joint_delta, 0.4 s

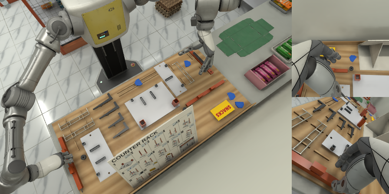R joints 43 65 -19 63 104 -103 -85, 601 -553 861, 0 0 -100, 1 100 0, 30, tips 15 28 134, 25 74 135, 6 74 135, -11 74 131. L joints 85 71 -54 98 -89 85 -99, 602 184 1121, -12 -47 -88, -88 -36 31, 104, tips 9 10 133, 25 -112 135, 6 -113 135, -11 -113 131. Torso joints 632. Base. Camera 839 -190 1701, -33 19 -92, 54 84 -2

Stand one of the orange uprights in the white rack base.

R478477495485480525472499t500500500i500500500m500501500r500500500 B500500500
